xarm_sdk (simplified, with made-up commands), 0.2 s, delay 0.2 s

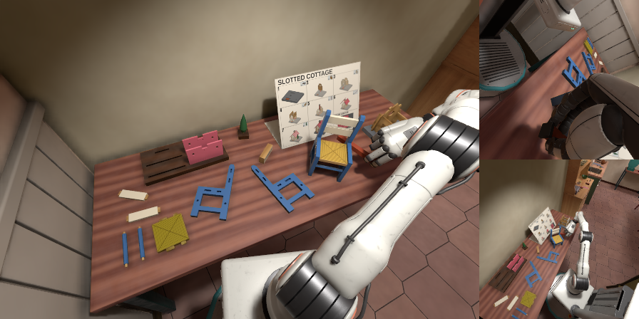R 480 -428 85, 30 12 -95, -35 94 1, 14, tips 22 47 177, 34 81 178, 9 83 178, -14 61 79, -31 59 72. Base. Camera 17 146 726, 63 -6 -78, -10 -99 0
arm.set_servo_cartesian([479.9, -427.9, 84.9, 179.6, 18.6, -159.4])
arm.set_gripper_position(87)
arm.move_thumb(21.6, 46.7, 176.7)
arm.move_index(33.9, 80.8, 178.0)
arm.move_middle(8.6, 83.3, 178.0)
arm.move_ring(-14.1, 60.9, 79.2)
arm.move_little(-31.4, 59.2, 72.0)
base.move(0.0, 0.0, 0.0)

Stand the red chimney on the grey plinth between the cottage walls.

arm.set_servo_cartesian([484.5, -437.6, 113.4, 186.5, 19.6, -155.3])
arm.set_gripper_position(0)
arm.move_thumb(25.6, 84.6, 161.7)
arm.move_index(30.7, 64.1, 171.2)
arm.move_middle(7.4, 65.4, 169.2)
arm.move_ring(-14.2, 60.7, 79.3)
arm.move_little(-30.3, 59.2, 72.6)
base.move(0.0, -0.1, 0.0)
